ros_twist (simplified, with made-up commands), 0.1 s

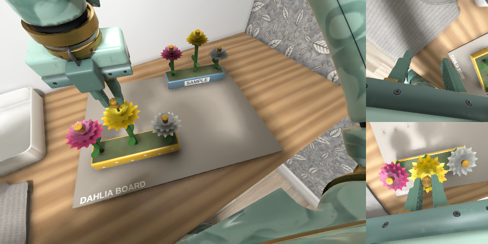R 442 11 1015, 17 -2 -99, -13 -99 0, 16. L 340 343 1031, 0 0 -100, 61 -79 0, 52. Base. Head -24 54. Camera 195 -29 1226, 54 -24 -81, -41 -91 0

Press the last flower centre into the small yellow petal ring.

right_twist: {linear: {x: 0.000, y: 0.000, z: 0.000}, angular: {x: 0.00, y: 0.00, z: 0.00}}
right_gripper: {position: 0.000}
left_twist: {linear: {x: 0.000, y: 0.000, z: 0.000}, angular: {x: 0.00, y: 0.00, z: 0.00}}
left_gripper: {position: 0.052}
cmd_vel: {linear: {x: 0.000, y: 0.000}, angular: {z: 0.00}}
head: {pan: 0.00, tilt: 0.00}
